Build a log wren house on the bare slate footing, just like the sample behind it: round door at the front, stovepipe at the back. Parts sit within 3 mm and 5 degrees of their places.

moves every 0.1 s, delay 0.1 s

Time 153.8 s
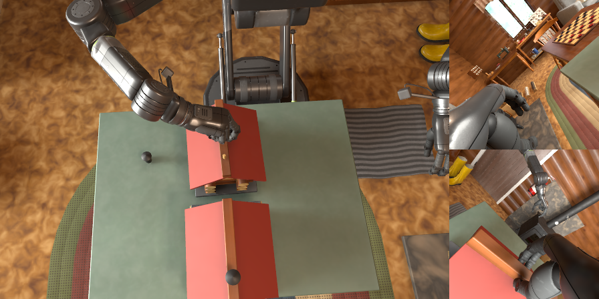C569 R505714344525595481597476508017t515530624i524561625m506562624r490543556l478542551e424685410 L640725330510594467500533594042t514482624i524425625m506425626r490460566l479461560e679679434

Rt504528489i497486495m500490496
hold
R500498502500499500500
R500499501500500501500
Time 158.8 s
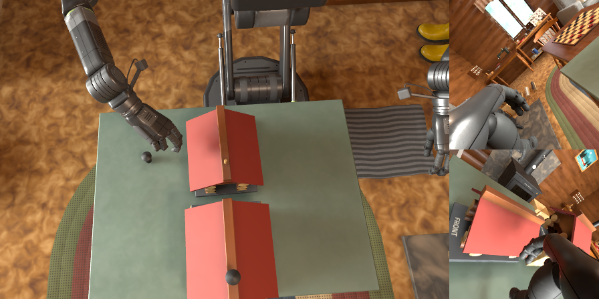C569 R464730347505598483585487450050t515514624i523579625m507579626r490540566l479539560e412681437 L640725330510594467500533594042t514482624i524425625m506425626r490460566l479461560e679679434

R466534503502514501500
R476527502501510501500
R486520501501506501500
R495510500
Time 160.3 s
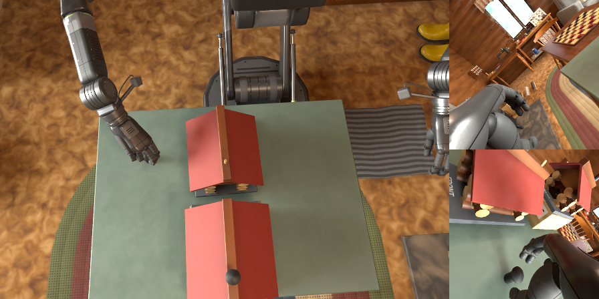C569 R449750347500599486573490432050t515514624i523579625m507579626r490540566l479539560e411683441 L640725330510594467500533594042t514482624i524425625m506425626r490460566l479461560e679679434

R501517498499500500500
R500512498
R500505499
hold
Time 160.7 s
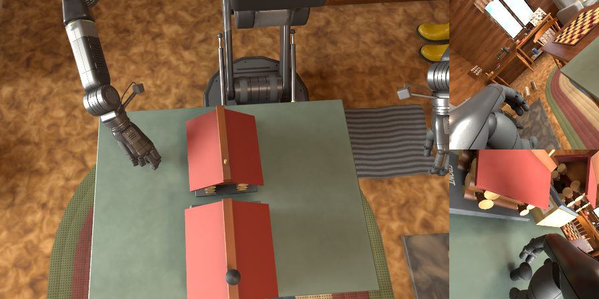C569 R448757346500599485572489432050t515514624i523579625m507579626r490540566l479539560e412685438 L640725330510594467500533594042t514482624i524425625m506425626r490460566l479461560e679679434

hold
Rt500503500i500497500m500497499
Rt500505500i500495500m500494499
Rm500495500
Rt500504500i500495500m500496500
R500499501t500504500i500495500m500496500
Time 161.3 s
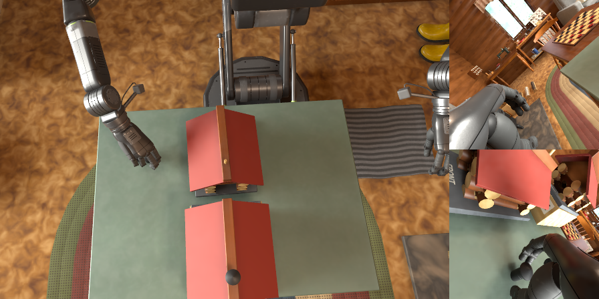C569 R449757346500599485572489432041t515518624i523575625m507574625r490540566l479539560e412685438 L640725330510594467500533594042t514482624i524425625m506425626r490460566l479461560e679679434

Ri500495500m500495500
Rt500503500i500495500m500495500
Rt500503500i500495500m500496500
Rt500503500i500495500m500495500
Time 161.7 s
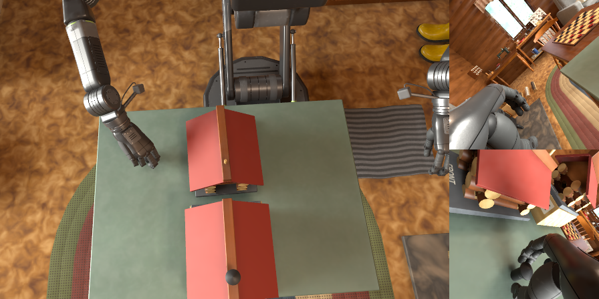C569 R449757346500599485572489432032t515522624i523569625m507569625r490540566l479539560e412685438 L640725330510594467500533594042t514482624i524425625m506425626r490460566l479461560e679679434

Rt500504500i500495500m500495500
Ri500495500m500495500
Rt500504500i500495500m500495500
Rt500504500i500495500m500495500
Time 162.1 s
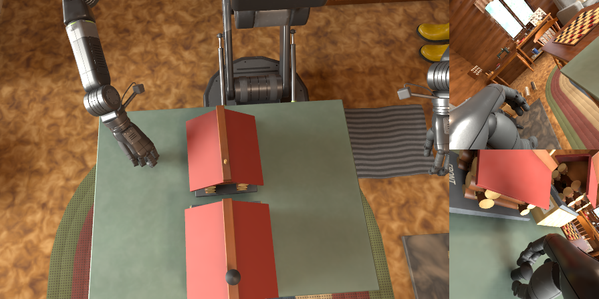C569 R449757346500599485572489432022t515526624i523563625m507563625r490540566l479539560e412685438 L640725330510594467500533594042t514482624i524425625m506425626r490460566l479461560e679679434

Rt500504500i500495500m500495500
Rt499504500i500495500m500495500
Rt499499500i500494500m500499500
Rt500503499i500498499m500499499
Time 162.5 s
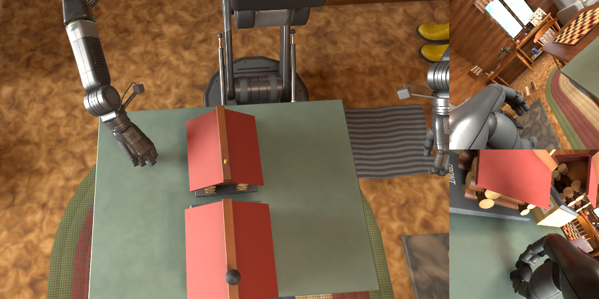C569 R449757346500599485572489432014t515529624i524558626m507558626r490540566l479539560e412685438 L640725330510594467500533594042t514482624i524425625m506425626r490460566l479461560e679679434

Rt501508498i499498498m499497498r500500498l500501498
Rt502512497i499498498m499496498r500500497l501500497
Rt501509498i499498499m500497499
R500497500i499496499r500500497l501500497
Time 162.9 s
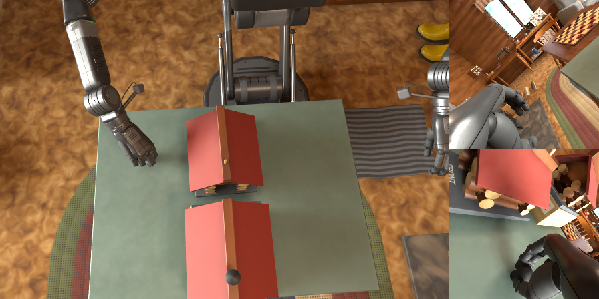C569 R449757346500599485573489432012t515530624i524557625m506558625r490540564l479539558e412685438 L640725330510594467500533594042t514482624i524425625m506425626r490460566l479461560e679679434

R500489501i499495499m500496499r500500497
R502478501l500500498
R509469500500501500500t501508498r500500497l500500498
R518464497m500496498l500500498
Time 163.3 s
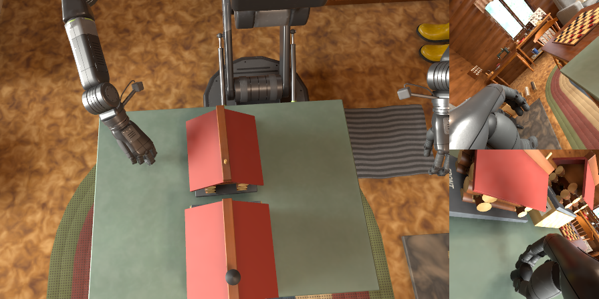C569 R449753346500599485573489432012t515530624i524557626m506557625r490540561l479539555e411684439 L640725330510594467500533594042t514482624i524425625m506425626r490460566l479461560e679679434

R529463493r500501497l500501498
R537465490t501509498i499495498l500501498
R540468489501501500500e505497479
R542469488r499501498l500501499e507497475
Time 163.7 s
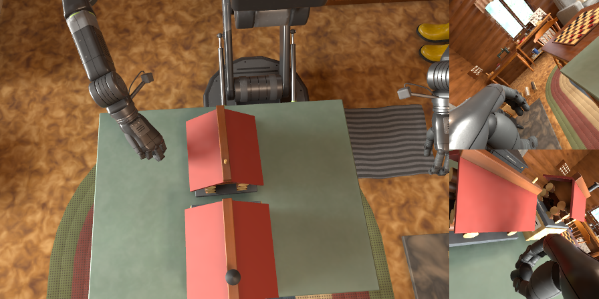C569 R459738344500599485572489431012t515530624i524557626m506557625r491541558l479540553e412683437 L640725330510594467500533594042t514482624i524425625m506425626r490460566l479461560e679679434

R541470488l500501499
R541471489t501510497
R541470489499501499500
R541470489i499495498m500496498r500502499l500501500
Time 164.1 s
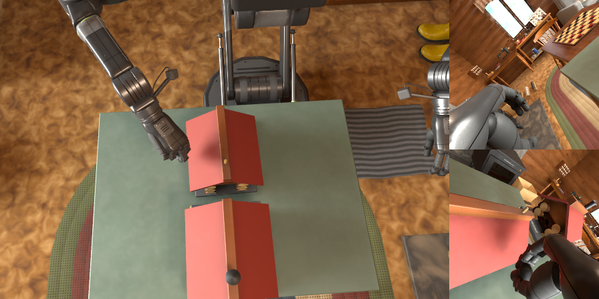C569 R477726338500599486571490431012t515530624i524557625m506557625r490542556l478541551e416682425 L640725330510594467500533594042t514482624i524425625m506425626r490460566l479461560e679679434

R541470489i499494498m500495498
R540470489
R538474489500501500500t501510497
R535477491e521489472
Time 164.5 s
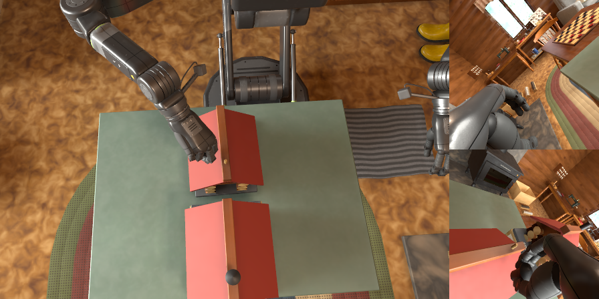C569 R494714333500599485570489430011t515531624i524557625m507557625r490543556l478542551e423680412 L640725330510594467500533594042t514482624i524425625m506425626r490460566l479461560e679679434

R526487494
R516497497
R506502499
R501500500
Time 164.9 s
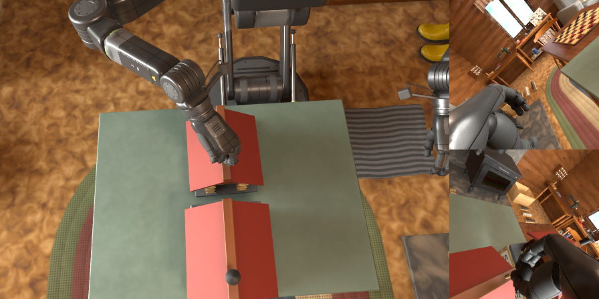C569 R506708330500599485570489429011t515531624i524557625m507557625r490543556l478542551e429677403 L640725330510594467500533594042t514482624i524425625m506425626r490460566l479461560e679679434

hold
hold
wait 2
R499500501
R498500502
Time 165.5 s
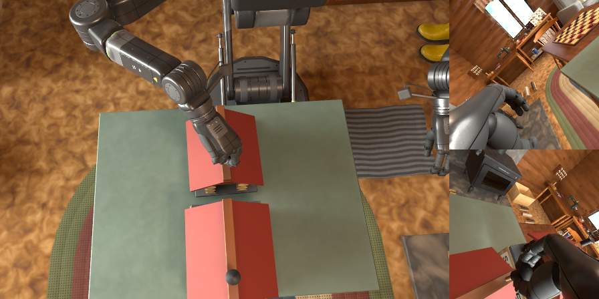C569 R506708329500599485570489429011t515531624i524557625m507557625r490543556l478542551e430678402 L640725330510594467500533594042t514482624i524425625m506425626r490460566l479461560e679679434

hold
hold
hold
R500500500501500500500
R501502499502500500500
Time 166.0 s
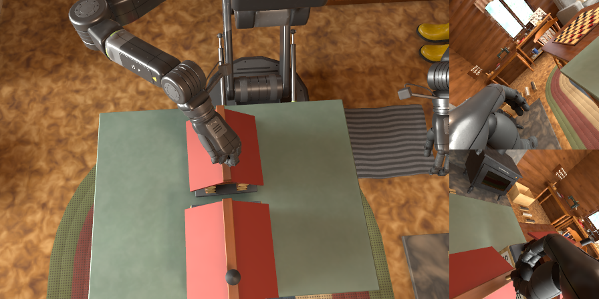C569 R506709330500599485570489429011t515531624i524557625m507557625r490543556l478542551e429678403 L640725330510594467500533594042t514482624i524425625m506425626r490460566l479461560e679679434

R501503499502500500500
R500502500
R499501500
R499501501
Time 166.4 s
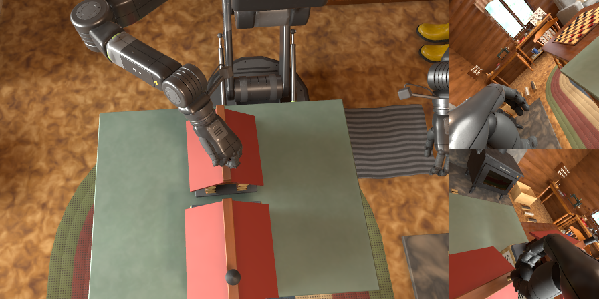C569 R507710329500599487570491429011t515531624i524557625m507557625r490543556l478542551e430678402 L640725330510594467500533594042t514482624i524425625m506425626r490460566l479461560e679679434

R499501501
R499502501
R500502501
R500502501
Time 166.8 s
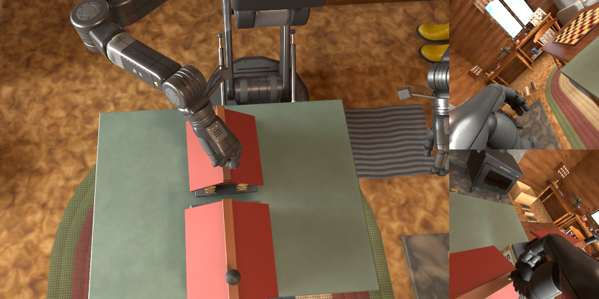C569 R506711329500599487570491429011t515531624i524557625m507557625r490543556l478542551e430678402 L640725330510594467500533594042t514482624i524425625m506425626r490460566l479461560e679679434

R500501501
R499502501
R499502501
R499503501
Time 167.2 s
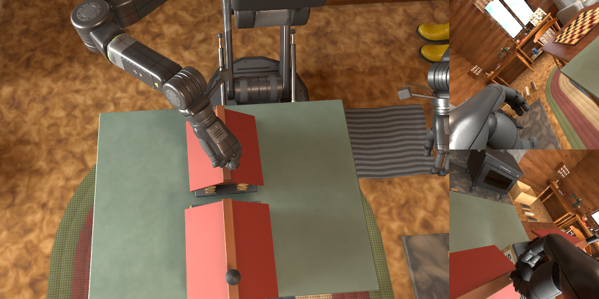C569 R506713329500599487570491429011t515531624i524557625m507557625r490543556l478542551e430679402 L640725330510594467500533594042t514482624i524425625m506425626r490460566l479461560e679679434

R500504501
R500505501
R500504501
R499504501t502510498
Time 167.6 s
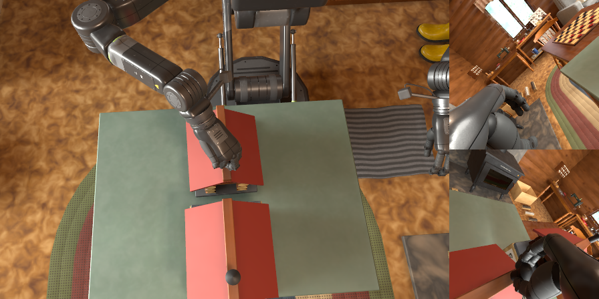C569 R507715329500599487570491429011t515531624i524557625m507557625r490543556l478542551e430680402 L640725330510594467500533594042t514482624i524425625m506425626r490460566l479461560e679679434

R499503501
hold
hold
R499501501t501506499i499496499m500497499
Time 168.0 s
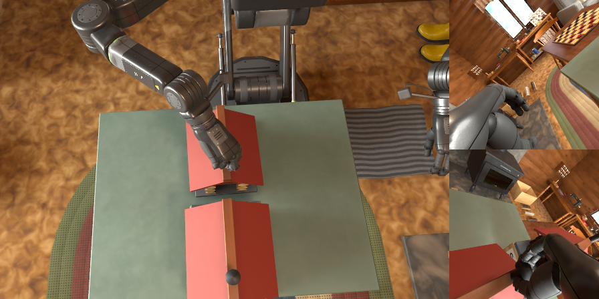C569 R506715329500599487570490429011t516531624i524557625m507557625r490543556l478542551e430680402 L640725330510594467500533594042t514482624i524425625m506425626r490460566l479461560e679679434

Rt500501500i500499500m500499500
Rt500499500i500501500m500501500
Rt500498500i500502500m500502500
Rt500498500i500502500m500503500
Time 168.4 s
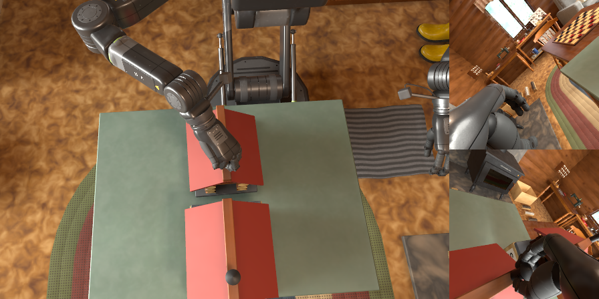C569 R506716329500599487570491429014t516529624i524558626m507558625r490543556l478542551e430680402 L640725330510594467500533594042t514482624i524425625m506425626r490460566l479461560e679679434

Rt500497500i500503500m500503500
Rt500493500i500511500m500510500r500499502l500499501
Rt500488500i500515500m500515500r500498506l501498505
Rt500486500i500517500m500517500r500498504l500499503
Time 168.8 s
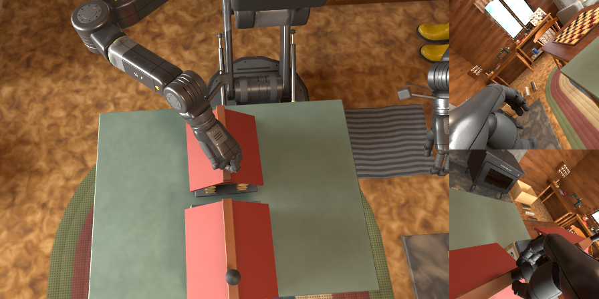C569 R506716329500599487570491429026t516524624i524565626m507565625r490543557l478542552e430681402 L640725330510594467500533594042t514482624i524425625m506425626r490460566l479461560e679679434

Rt500491500r500497504l501498505
Rt500497500i499505500r500498504l500500503
hold
R500499501l500500502
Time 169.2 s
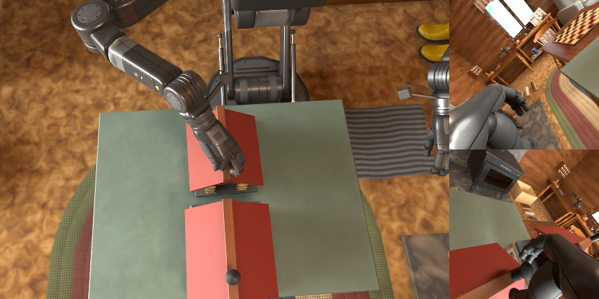C569 R506716329500599487570491429050t515514625i524579626m507580625r490539563l478540557e430681402 L640725330510594467500533594042t514482624i524425625m506425626r490460566l479461560e679679434

Rr500500502
R500494501
R500485502r500501501l501500501
R499473506r500501501
R498465512
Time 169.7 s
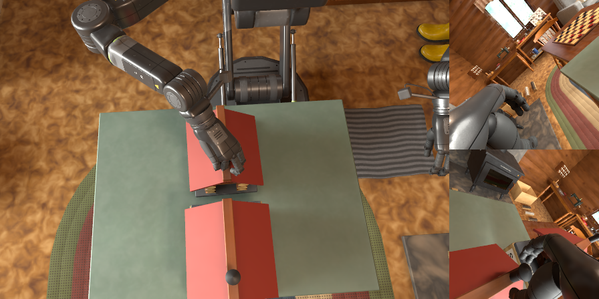C569 R506713329500599487570491429050t515514625i523579626m507580625r490539565l478540559e430680402 L640725330510594467500533594042t514482624i524425625m506425626r490460566l479461560e679679434

R497461520e494483507
R496462529l500499500
R495465535
R495470536
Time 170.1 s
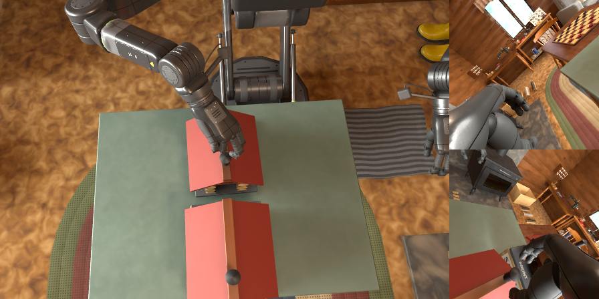C569 R506698337500599487570490429050t515514625i523579626m507580625r490540566l479540559e428674405 L640726330510594467500533594042t514482624i524425625m506425626r490460566l479461560e680679434

R496476532
R497482524
R498489516
R499495508
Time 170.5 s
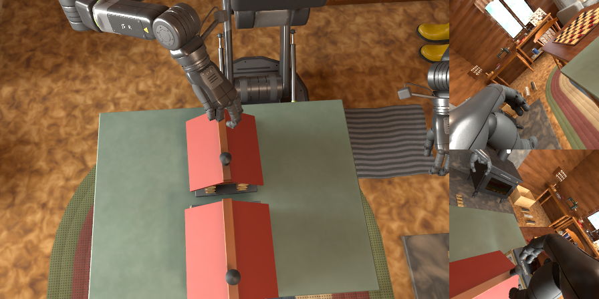C569 R504688350500599487570490429050t515514625i523579626m507580625r490540566l479539559e424670410 L640725330510594467500533594042t514482624i524425625m506425626r490460566l479461560e680679434

hold
hold
hold
hold
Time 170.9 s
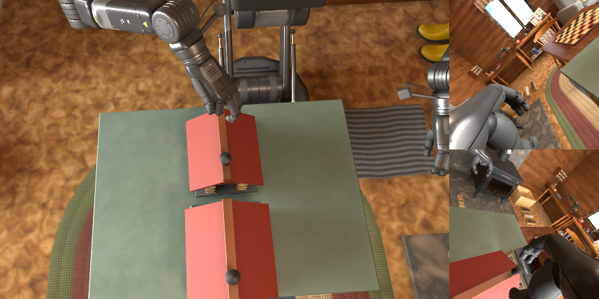C569 R504687352500599487570491429050t515514625i523579626m507580625r490540566l479539559e423670411 L640725330510594467500533594042t514482624i524425625m506425626r490460566l479461560e679679434

hold
hold
hold
hold
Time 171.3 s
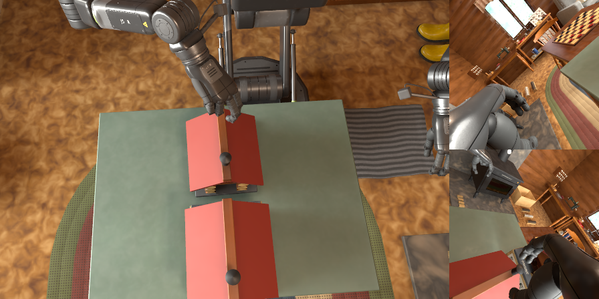C569 R504687352500599487570491429050t515514625i523579626m507580625r490540566l479539559e423670411 L640725330510594467500533594042t514482624i524425625m506425626r490460566l479461560e679679434

hold
hold
hold
hold
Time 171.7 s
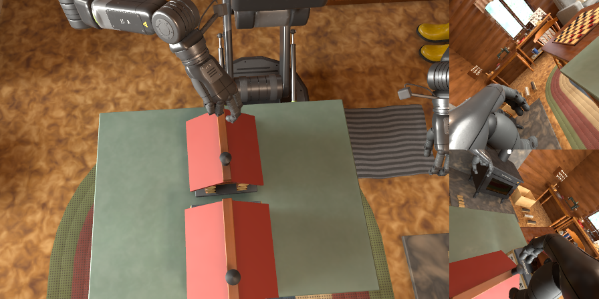C569 R504687352500599487570491429050t515514625i523579626m507580625r490540566l479539559e423670411 L640725330510594467500533594042t514482624i524425625m506425626r490460566l479461560e679679434

done
